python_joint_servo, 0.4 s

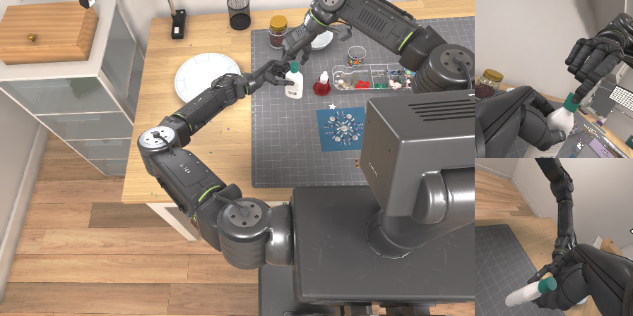R joints 92 0 -87 45 123 -78 -67, 564 91 987, 0 0 -100, -33 95 0, 21, tips 10 15 105, 12 61 105, 5 36 63, -8 34 55, -18 33 50. L joints 66 47 -89 78 9 38 137, 570 93 930, -26 -95 -18, -94 29 -16, 19, tips 10 -21 104, 14 -54 105, 4 -52 105, -11 -50 102, -23 -48 91. Torso joints 677. Camera -48 174 1706, 42 9 -90, 1 -100 -9
right.servo_j([1.602, 0.005, -1.517, 0.785, 2.146, -1.354, -1.173])
right.gripper.move(0.021)
right.move_thumb(0.010, 0.015, 0.105)
right.move_index(0.012, 0.061, 0.105)
right.move_middle(0.005, 0.036, 0.063)
right.move_ring(-0.008, 0.034, 0.055)
right.move_little(-0.018, 0.033, 0.050)
left.servo_j([1.145, 0.819, -1.557, 1.364, 0.151, 0.671, 2.393])
left.gripper.move(0.019)
left.move_thumb(0.010, -0.021, 0.104)
left.move_index(0.014, -0.054, 0.105)
left.move_middle(0.004, -0.052, 0.105)
left.move_ring(-0.011, -0.050, 0.102)
left.move_little(-0.023, -0.048, 0.091)
torso.move(0.677)

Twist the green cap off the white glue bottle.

right.servo_j([1.677, 0.099, -1.609, 0.975, 2.173, -1.175, -0.914])
right.gripper.move(0.030)
right.move_thumb(0.012, 0.010, 0.104)
right.move_index(0.012, 0.067, 0.105)
right.move_little(-0.017, 0.032, 0.049)
left.servo_j([1.096, 0.857, -1.500, 1.455, 0.182, 0.550, 2.318])
left.gripper.move(0.004)
left.move_thumb(0.012, -0.059, 0.086)
left.move_index(0.017, -0.033, 0.097)
left.move_middle(0.004, -0.041, 0.100)
left.move_ring(-0.010, -0.043, 0.100)
left.move_little(-0.023, -0.047, 0.091)
